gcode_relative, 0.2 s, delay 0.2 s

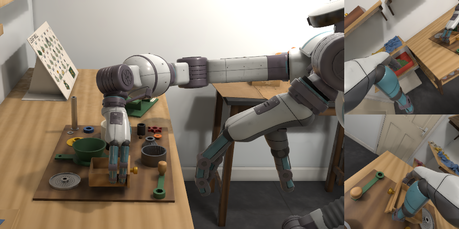R 793 154 64, 1 -1 -100, -3 100 -1, 91, tips 21 1 154, 30 111 155, 6 112 155. L 546 602 289, 0 0 -100, -100 0 0, 119, tips 21 13 152, 30 -130 154, 6 -130 154. Base. Camera 714 1248 665, -5 -93 -37, -100 4 5

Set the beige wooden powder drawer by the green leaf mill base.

T1 G91 G1 X-9.5 Y-40.8 Z17.5 A0.4 B-0.1 C-1.5 S75.9
